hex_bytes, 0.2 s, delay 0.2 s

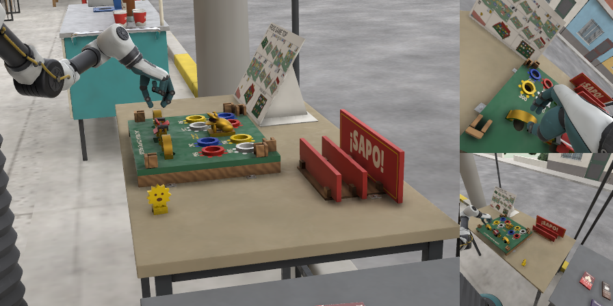R -231 481 1957, 1 100 1, 99 -1 17, 21, tips 15 26 125, 23 62 126, 6 63 125, -10 43 56, -22 42 51. Base. Camera 600, -1 31 95, 100 4 0

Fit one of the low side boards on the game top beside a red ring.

80B8057D3800800800AD6800800800800800800800800800800800800800807811800800800
